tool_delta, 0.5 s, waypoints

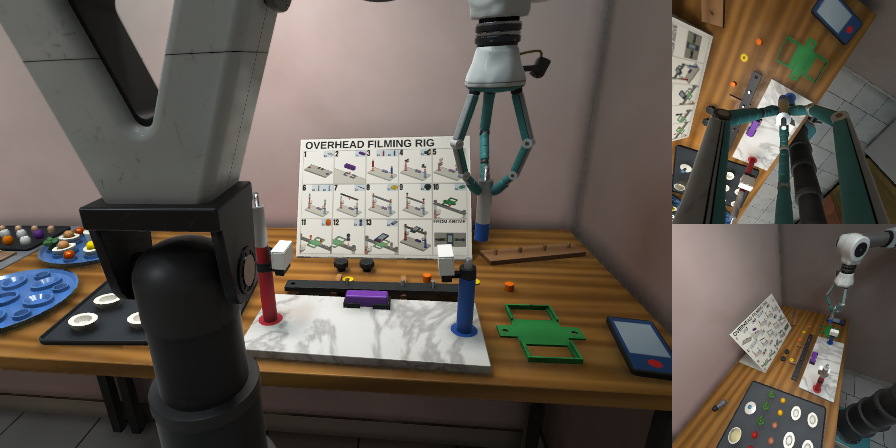R 225 195 650, 0 100 0, -17 1 -98, 17, tips 0 -15 199, 11 8 199, -14 8 199. Base. Camera 1253, -2 35 93, 100 5 0

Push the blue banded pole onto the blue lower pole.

R473541485499499500485t500512496i482490493m516491494 B500500500
